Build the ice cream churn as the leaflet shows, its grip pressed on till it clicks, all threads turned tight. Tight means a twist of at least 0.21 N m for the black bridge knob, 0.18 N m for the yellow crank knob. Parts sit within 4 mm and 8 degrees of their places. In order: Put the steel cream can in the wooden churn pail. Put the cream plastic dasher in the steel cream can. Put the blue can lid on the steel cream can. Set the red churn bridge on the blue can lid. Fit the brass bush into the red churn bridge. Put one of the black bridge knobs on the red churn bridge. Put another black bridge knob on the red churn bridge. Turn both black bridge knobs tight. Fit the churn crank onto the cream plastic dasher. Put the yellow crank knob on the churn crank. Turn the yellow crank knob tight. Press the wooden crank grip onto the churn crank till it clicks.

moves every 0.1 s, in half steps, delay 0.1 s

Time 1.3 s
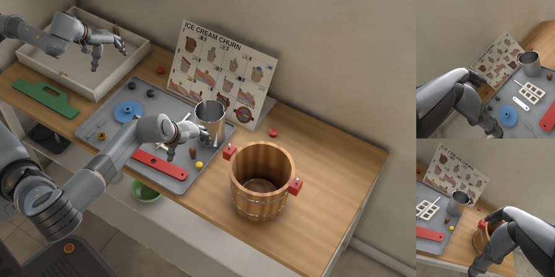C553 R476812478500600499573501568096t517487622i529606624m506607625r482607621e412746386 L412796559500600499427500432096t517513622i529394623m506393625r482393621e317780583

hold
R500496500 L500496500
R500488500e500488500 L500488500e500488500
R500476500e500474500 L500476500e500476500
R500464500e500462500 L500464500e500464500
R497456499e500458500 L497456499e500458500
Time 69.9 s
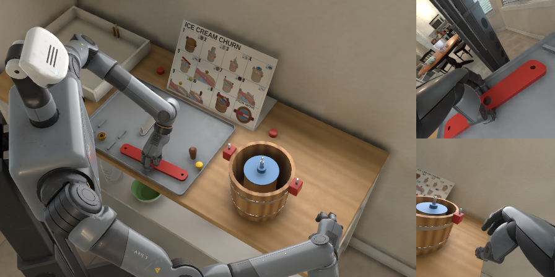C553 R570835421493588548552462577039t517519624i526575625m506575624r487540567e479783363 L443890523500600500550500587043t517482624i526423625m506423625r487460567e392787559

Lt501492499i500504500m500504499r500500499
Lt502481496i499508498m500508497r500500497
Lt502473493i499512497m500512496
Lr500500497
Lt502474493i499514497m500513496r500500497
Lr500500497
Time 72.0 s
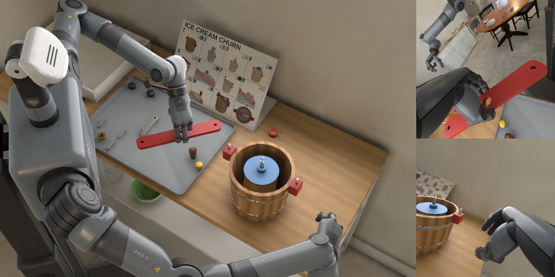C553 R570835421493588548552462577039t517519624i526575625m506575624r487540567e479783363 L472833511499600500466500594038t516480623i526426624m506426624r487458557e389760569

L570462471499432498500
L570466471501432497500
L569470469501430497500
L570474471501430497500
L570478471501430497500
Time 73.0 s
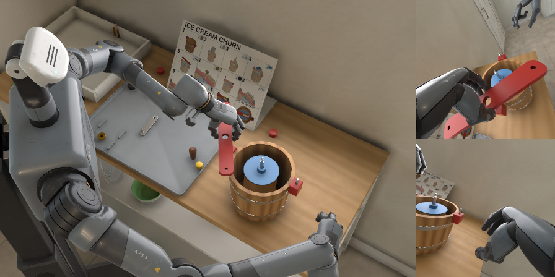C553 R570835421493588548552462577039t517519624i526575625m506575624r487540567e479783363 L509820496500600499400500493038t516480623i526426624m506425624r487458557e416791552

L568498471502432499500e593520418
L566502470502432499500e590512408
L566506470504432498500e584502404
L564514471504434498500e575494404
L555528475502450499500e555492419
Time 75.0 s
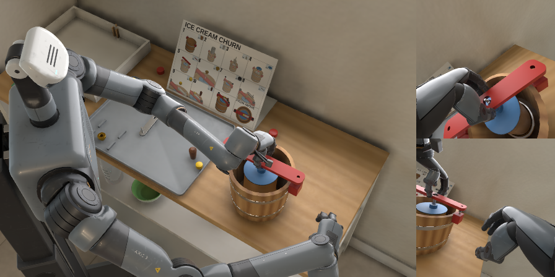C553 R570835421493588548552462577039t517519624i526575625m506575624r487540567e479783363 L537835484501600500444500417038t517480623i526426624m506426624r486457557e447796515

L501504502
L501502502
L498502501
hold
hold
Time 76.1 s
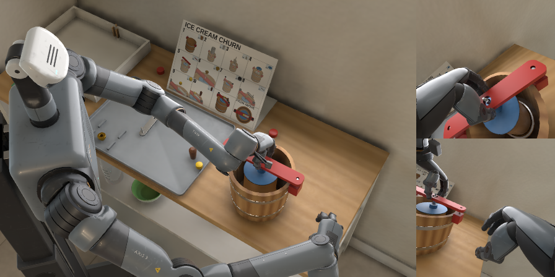C553 R570835421493588548552462577039t517519624i526575625m506575624r487540567e479783363 L537836484501600500444500417038t517480623i526426624m506426624r486457557e447796515

hold
L500502500
L500508500
L500512500498500501500
L500514500
L498514501
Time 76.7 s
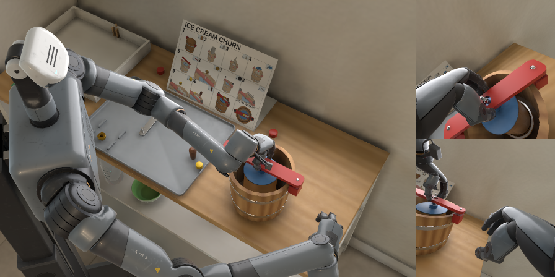C553 R570835421493588548552462577039t517519624i526575625m506575624r487540567e479783363 L537839484500600499444499417038t517480623i526426624m506426624r486457557e447797515

L497514499
hold
Lt502474493i499513498
hold
L500502500
hold
Lt502480496i499510498m500510498
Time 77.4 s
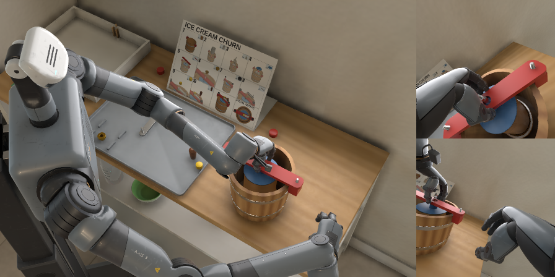C553 R570835421493588548552462577039t517519624i526575625m506575624r487540567e479783363 L537841484501600499444499417038t516480623i526425625m506426624r486457557e446797514

Lt501493499i500503499m500503499
Lt500501500i500499500m500499500
Lt500501500i500499500m500499500
Lt500502500i500498500m500498500
Lt500502500i500498500m500498500
Lt500506500i501494500m500494500r500501501
Lt500507500m500494500r500501505
Lt500505500m500496500
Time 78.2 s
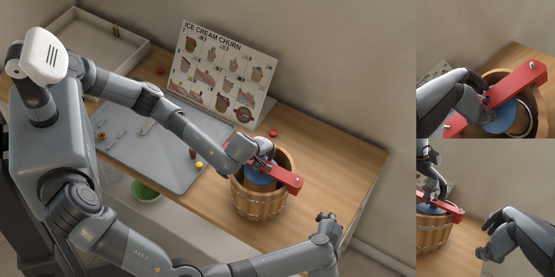C553 R570835421493588548552462577039t517519624i526575625m506575624r487540567e479783363 L537842484500600499444499417045t516483623i526422625m506422625r486457557e446797514

Lr500501505
Lr500501505
hold
Lr500501504
hold
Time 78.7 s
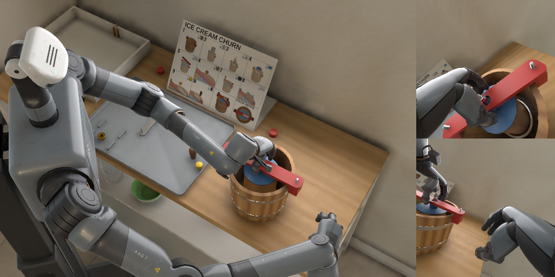C553 R570835421493588548552462577039t517519624i526575625m506575624r487540567e479783363 L537842484500600499444499417055t516489623i527418625m506418624r487459565e446797514

hold
L498472501
L498444501t501497500i500503500m500503500
L496432502t501495500i500505500m500505500e512484512
L490432506m500505500e510484518
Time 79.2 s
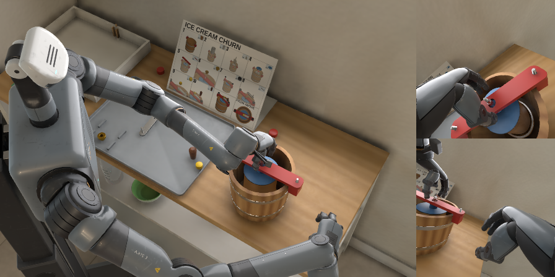C553 R570835421493588548552462577039t517519624i526575625m506575624r487540567e479783363 L536834484501600499444499417053t517488623i527419625m506419625r487460567e447796515

L467442525500498500500t500495500i500505500m500505500
L440462543500496500500t500496500i500504500
L420484564501492502500t500499500i500501500m500501500
L409500577501490502500t500493499i500504499m500504499r500500498
L407512582501488502500t500499500i500501500m500501500r500500499e415524566
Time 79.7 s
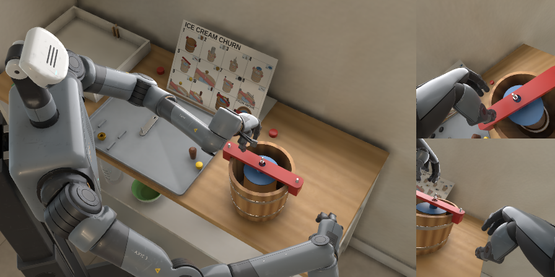C553 R570835421493588548552462577039t517519624i526575625m506575624r487540567e479783363 L523823495501600499447500415042t517483623i526425625m506425624r487460567e441798525

L409518584501488502500t500493499i500504499m500504499r500500499e410516564
L409522584501488502500t500501501i500499501m500499501r500500501e403512558
L409526584501488502500e397508554
L408528580501488502500
L406530576501488502500m500499500
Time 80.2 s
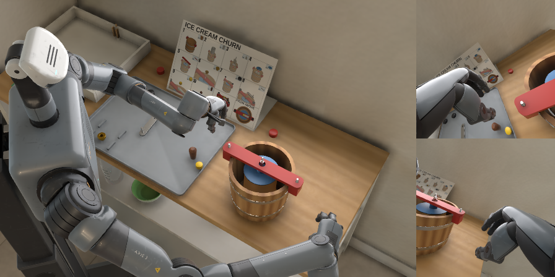C553 R570835421493588548552462577039t517519624i526575625m506575624r487540567e479783363 L498828517501600499456500410038t517480624i526426625m506426625r487460566e415802541

L402532571501488502500
L401534565500490500500
L398536558500488500500e383464525
L393538551501488502500
L392538543501488502500
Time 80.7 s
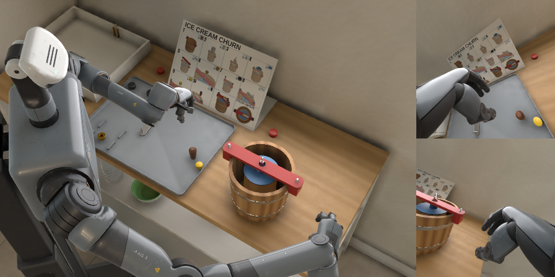C553 R570835421493588548552462577039t517519624i526575625m506575624r487540567e479783363 L471837535501600499466500406039t517481624i526425625m506425625r487460567e383797550

L390538537501488502500
L389540529500488500500
L386542524500488500500e403430486
L385544520501488502500e413426484
L385544516501490502500e423430476
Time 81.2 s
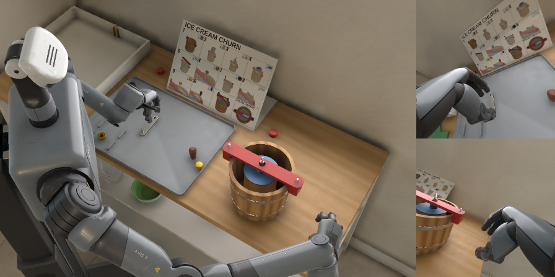C553 R570835421493588548552462577039t517519624i526575625m506575624r487540567e479783363 L441848544501600500477500403039t517481624i526425625m506425625r487460567e353782549

L385546511501490502500e429436471
L385548511501490502500e439440469
L387550510500488500500e449448465
L389554510500488500500e457458466
L391558513501488502500e465468469
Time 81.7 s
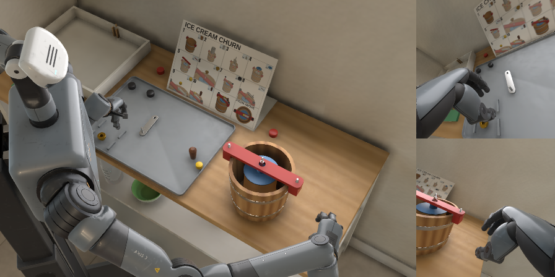C553 R570835421493588548552462577039t517519624i526575625m506575624r487540567e479783363 L410861547500600500486500401039t517481624i526425625m506425625r487460567e335764542

L398560516501490502500e476482473
L417564515500494500500
L443562513
L469538509
L491512504
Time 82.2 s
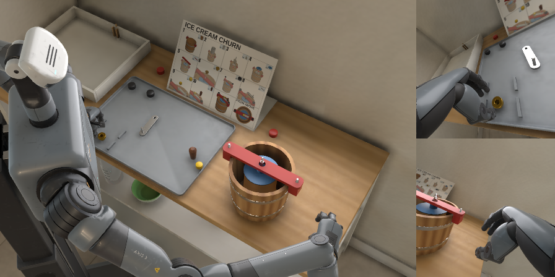C553 R570835421493588548552462577039t517519624i526575625m506575624r487540567e479783363 L388878552500600500492500400039t517481624i526425625m506425625r487460567e329761534

hold
hold
hold
hold
L503500501
hold
